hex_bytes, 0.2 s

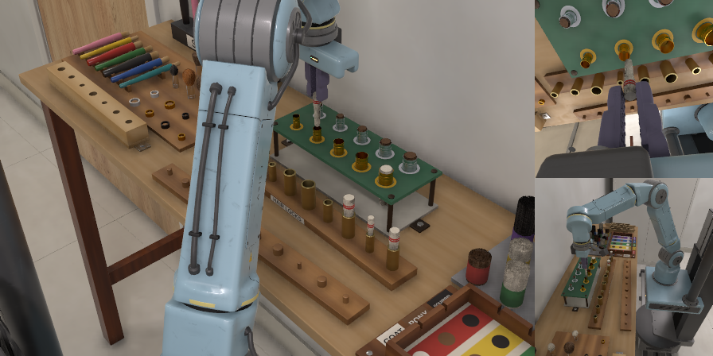R 46 597 1028, 0 100 -1, 62 -1 -78, 11. Base. Camera 765, -3 60 80, 100 5 0

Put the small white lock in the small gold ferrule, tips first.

81A7D2812800800800E21800800800
